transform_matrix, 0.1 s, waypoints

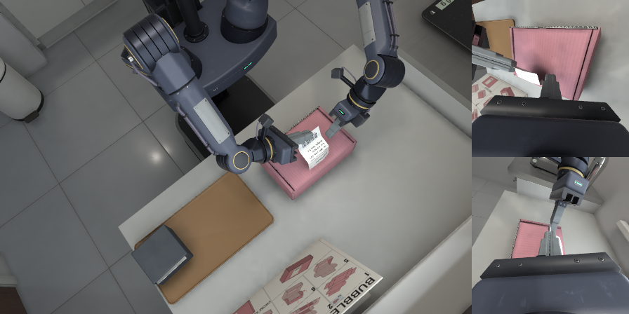R 547 -12 165, 18 89 -42, 92 0 39, 0. L 571 56 122, -8 -54 -84, -2 84 -54, 0. Base. Camera 821 -305 1051, -37 12 -92, 61 78 -14
right matrix: -0.344 0.922 0.180 0.547 0.456 -0.004 0.890 -0.012 0.821 0.388 -0.419 0.165; gripper: 0.000
left matrix: -0.997 -0.017 -0.077 0.571 0.027 0.842 -0.539 0.056 0.074 -0.540 -0.839 0.122; gripper: 0.000
base: 0.000 0.000 0.000

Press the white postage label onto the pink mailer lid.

right matrix: -0.368 0.910 0.189 0.527 0.456 -0.001 0.890 -0.012 0.810 0.414 -0.415 0.129
left matrix: -0.998 -0.022 -0.065 0.576 0.017 0.844 -0.536 0.019 0.067 -0.536 -0.842 0.108
base: 0.000 0.000 -0.001
